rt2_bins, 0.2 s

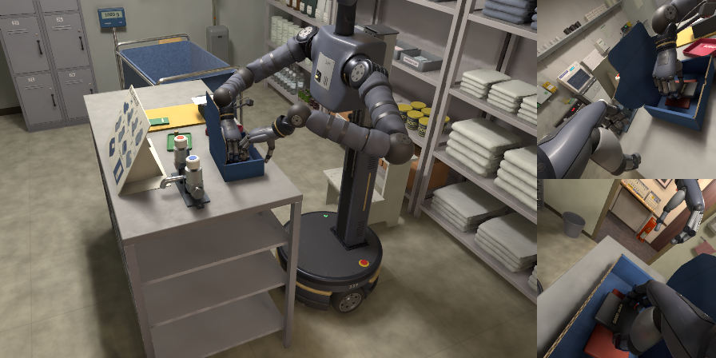R 499 48 889, 0 1 -100, 3 100 1, 53, tips 13 12 124, 21 80 125, 4 79 125, -12 80 122, -27 77 109. L 498 272 1006, 14 -11 -98, -78 59 -18, 52, tips 15 -13 124, 21 -80 126, 3 -81 125, -13 -81 122, -27 -83 109. Base. Camera 942 1464 1748, -32 -77 -55, -93 37 2

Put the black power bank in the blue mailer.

0 128 128 121 128 128 128 154 129 128 129 128 128 128 128 128 128 128 128 128 128 128 128 128 128 128 128 128 128 116 128 128 128 128 128 128 128 128 128 128 128 128 128 128 128 128 128 128
